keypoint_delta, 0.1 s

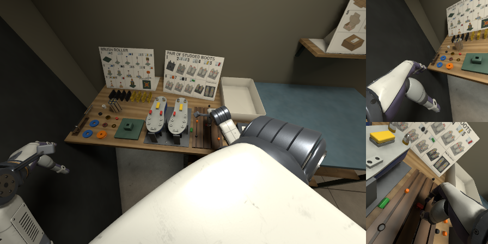R 158 614 441, 0 100 0, 10 0 100, 15, tips 15 26 124, 15 68 126, 6 44 74, -10 40 66, -21 39 60. L -437 419 146, -5 98 20, 69 18 -70, 96, tips 15 12 123, 21 -106 124, 4 -106 125, -13 -107 122, -28 -104 102. Base. Head -40 54. Camera 672, 0 81 58, 100 0 0

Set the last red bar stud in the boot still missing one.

R499516505499501501504501500t499500500i500500500m500500500r500500500l500500500 L500500500
